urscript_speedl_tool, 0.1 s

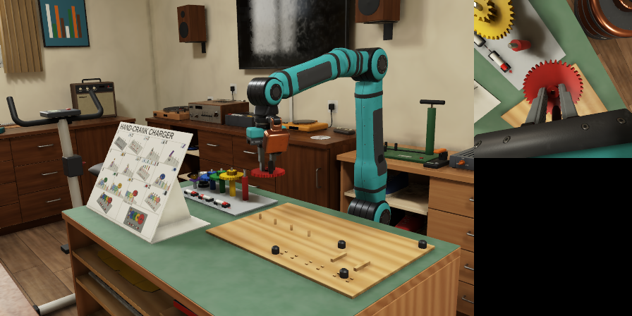R 79 314 1285, 0 100 -1, 96 0 27, 21. Camera 446, -1 22 98, 100 4 0

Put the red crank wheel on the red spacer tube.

speedl(in_tool([0.190, -0.038, -0.022, -0.06, 0.01, -1.06]), a=5)
rq_move(255)
